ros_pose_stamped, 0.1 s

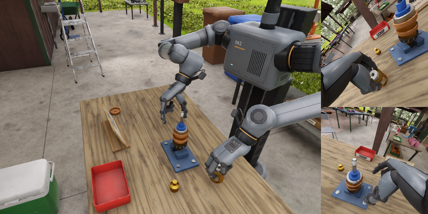R 571 37 145, 5 34 -94, 96 -27 -5, 47, tips 17 3 124, 27 88 125, 6 44 75, -13 40 67. L 547 269 66, -1 0 -100, -100 8 1, 38, tips 16 -20 123, 26 -75 125, 6 -74 125, -14 -42 56. Base. Camera 947 520 625, -45 -68 -58, -84 54 1
right_pose: {position: {x: 0.5707, y: 0.0371, z: 0.1446}, orientation: {x: -0.789, y: -0.589, z: -0.124, w: 0.125}}
right_gripper: {position: 0.0466}
right_thumb: {thumb_x: 0.0170, thumb_y: 0.0031, thumb_z: 0.1241}
right_index: {index_x: 0.0273, index_y: 0.0884, index_z: 0.1255}
right_middle: {middle_x: 0.0056, middle_y: 0.0440, middle_z: 0.0754}
right_ring: {ring_x: -0.0131, ring_y: 0.0403, ring_z: 0.0672}
left_pose: {position: {x: 0.5468, y: 0.2687, z: 0.0663}, orientation: {x: 0.677, y: -0.736, z: -0.004, w: 0.004}}
left_gripper: {position: 0.0382}
left_thumb: {thumb_x: 0.0161, thumb_y: -0.0198, thumb_z: 0.1233}
left_index: {index_x: 0.0261, index_y: -0.0750, index_z: 0.1246}
left_middle: {middle_x: 0.0056, middle_y: -0.0741, middle_z: 0.1245}
left_ring: {ring_x: -0.0135, ring_y: -0.0424, ring_z: 0.0564}
base: {forward: 0.0000, left: 0.0000, turn_left: 0.000}

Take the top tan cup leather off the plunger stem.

right_pose: {position: {x: 0.5706, y: 0.0369, z: 0.1448}, orientation: {x: -0.788, y: -0.590, z: -0.125, w: 0.125}}
right_gripper: {position: 0.0467}
right_thumb: {thumb_x: 0.0171, thumb_y: 0.0030, thumb_z: 0.1241}
right_index: {index_x: 0.0279, index_y: 0.0886, index_z: 0.1255}
right_middle: {middle_x: 0.0056, middle_y: 0.0440, middle_z: 0.0755}
right_ring: {ring_x: -0.0130, ring_y: 0.0403, ring_z: 0.0670}
left_pose: {position: {x: 0.5473, y: 0.2687, z: 0.0666}, orientation: {x: 0.677, y: -0.736, z: -0.004, w: 0.004}}
left_gripper: {position: 0.0228}
left_thumb: {thumb_x: 0.0191, thumb_y: -0.0468, thumb_z: 0.1163}
left_index: {index_x: 0.0251, index_y: -0.0609, index_z: 0.1221}
left_middle: {middle_x: 0.0056, middle_y: -0.0601, middle_z: 0.1200}
base: {forward: 0.0001, left: 0.0000, turn_left: 0.000}
